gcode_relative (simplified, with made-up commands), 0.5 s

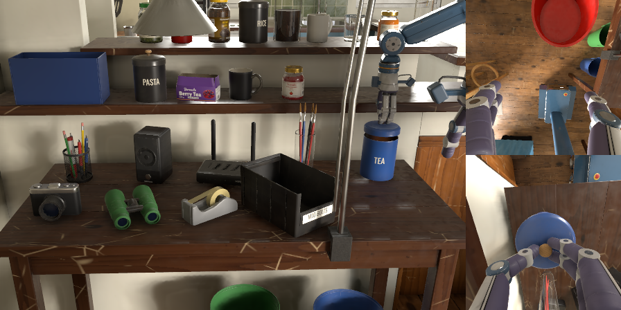R 521 -553 193, 0 0 -100, 0 100 0, 10, tips 0 -13 145, 12 14 146, -12 14 146. L 661 225 360, 0 0 -100, 0 -100 0, 126, tips 0 75 145, 12 -74 147, -12 -74 147. Camera 1039 875 642, -3 -93 -37, -100 3 0

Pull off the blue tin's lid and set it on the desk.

T1 G91 G1 X-1.2 Y28.9 Z-0.8 A0.0 B-0.1 C0.2 S0.0
